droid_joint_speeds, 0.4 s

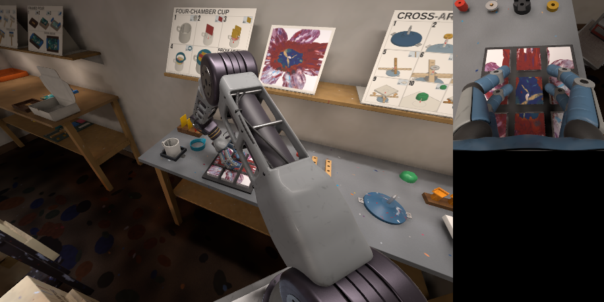R joints -2 61 76 150 -78 61, 826 -97 60, -46 -50 -74, -73 68 -1, 59, tips 18 -38 147, 18 38 147, -18 38 147, -18 -37 147. Torso joints 445. Base. Head -20 40. Camera 276 161 625, 72 -26 -64, -35 -94 0

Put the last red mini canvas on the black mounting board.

[-0.04, -0.19, -0.08, 0.05, -0.25, -0.10, 0.40, 0.000, -0.025, 0.000, 0.000, 0.024, 0.000, 0.000, 0.024, 0.000, 0.000, -0.025, 0.000, 0.000, 0.000, 0.000, 0.000, 0.00, 0.00]
